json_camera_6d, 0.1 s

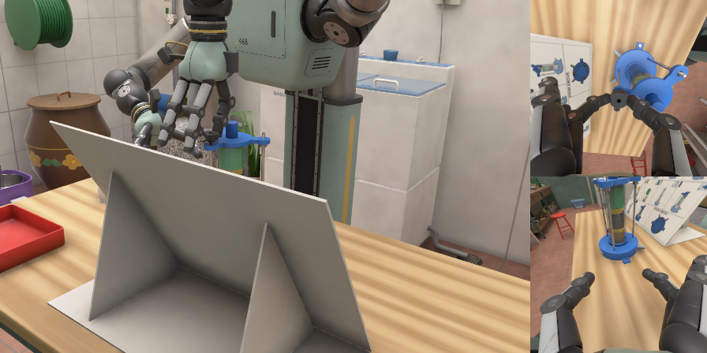R -186 -43 1073, 56 60 -57, -79 20 -58, 70, tips 0 -45 145, 23 101 130, 0 43 147, -23 102 129. L -92 -77 837, -2 93 36, 53 -29 80, 20, tips 0 20 144, 23 -89 140, 0 -18 146, -23 -81 144. Camera 438, 2 -94 -35
{"right": {"position": [-0.186, -0.043, 1.073], "rotation": [0.234, -0.775, -0.587, -0.793, 0.197, -0.576], "gripper": 0.070, "thumb": [0.000, -0.045, 0.145], "index": [0.023, 0.101, 0.130], "middle": [0.000, 0.043, 0.147], "ring": [-0.023, 0.102, 0.129]}, "left": {"position": [-0.092, -0.077, 0.837], "rotation": [-0.849, -0.204, 0.487, 0.528, -0.292, 0.798], "gripper": 0.020, "thumb": [0.000, 0.020, 0.144], "index": [0.023, -0.089, 0.140], "middle": [0.000, -0.018, 0.146], "ring": [-0.023, -0.081, 0.144]}}

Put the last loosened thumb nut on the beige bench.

{"right": {"position": [-0.186, -0.043, 1.073], "rotation": [0.234, -0.775, -0.587, -0.793, 0.197, -0.576], "gripper": 0.070, "thumb": [0.000, -0.045, 0.145], "index": [0.023, 0.103, 0.129], "middle": [0.000, 0.043, 0.147], "ring": [-0.023, 0.103, 0.130]}, "left": {"position": [-0.091, -0.079, 0.837], "rotation": [-0.850, -0.204, 0.486, 0.527, -0.292, 0.798], "gripper": 0.005, "thumb": [0.000, 0.009, 0.140], "index": [0.023, -0.090, 0.140], "middle": [0.000, 0.002, 0.138], "ring": [-0.023, -0.079, 0.145]}}
